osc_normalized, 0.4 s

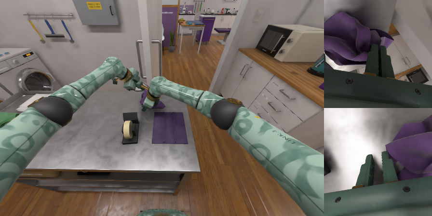R 616 105 24, 18 45 -87, 97 -23 9, 15. L 725 121 94, 38 -48 -79, 86 -13 49, 2. Base. Head 0 45. Camera 163 0 476, 71 0 -71, 0 -100 0

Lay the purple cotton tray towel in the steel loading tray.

[0.008, -0.016, -0.012, 0.000, 0.000, 0.000, 0.65, 0.000, 0.000, 0.000, 0.000, 0.000, 0.000, 0.92, 0.000, 0.000, 0.000, 0.000, 0.000]
